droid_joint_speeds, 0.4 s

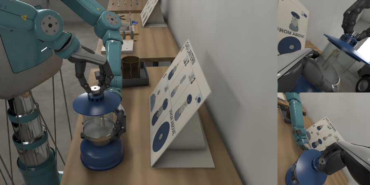R joints 118 40 -130 110 91 -26 16, 463 -119 249, -1 0 -100, 61 79 0, 19, tips 16 31 124, 24 65 125, 7 66 125. L joints 55 15 -100 67 67 18 75, 464 -117 106, -16 -95 -26, -99 17 1, 95, tips 15 11 123, 22 -104 124, 4 -95 126. Torso joints 441. Base. Camera 858 -667 608, -37 79 -49, 91 42 -2

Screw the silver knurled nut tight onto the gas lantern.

[-0.36, 0.03, 0.56, 0.33, -1.30, -1.11, 2.16, 0.95, -0.001, -0.003, 0.001, 0.000, 0.000, 0.000, 0.001, 0.001, 0.002, 0.00, 0.01, 0.01, 0.02, 0.01, -0.01, -0.02, 0.17, 0.000, 0.000, 0.000, 0.000, 0.000, 0.000, 0.000, 0.000, 0.000, -0.004, 0.000, 0.000, 0.000]
